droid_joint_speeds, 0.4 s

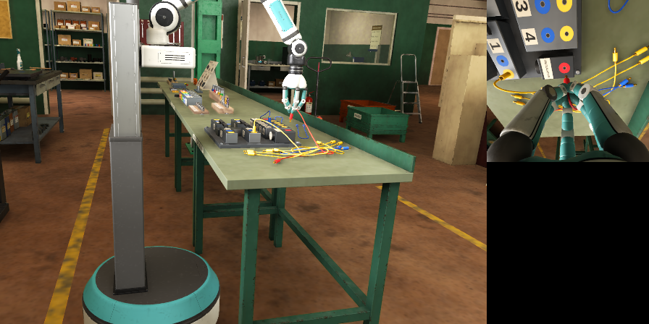R joints 9 44 102 -1 34 50, 586 -82 1018, -1 -1 -100, 52 -85 0, 5, tips 0 -10 149, 10 -5 149, 4 9 147, -7 8 148, -9 -2 145. Torso joints 893. Base. Camera -78 -1717 1259, 26 93 -26, 97 -26 4

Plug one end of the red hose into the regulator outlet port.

[-0.02, 0.07, -0.03, 0.00, -0.05, 0.02, 1.00, 0.000, -0.002, -0.006, -0.005, -0.002, 0.000, 0.000, 0.000, 0.000, 0.000, 0.000, 0.000, 0.000, 0.000, 0.000, 0.000, 0.000, 0.000, 0.000]
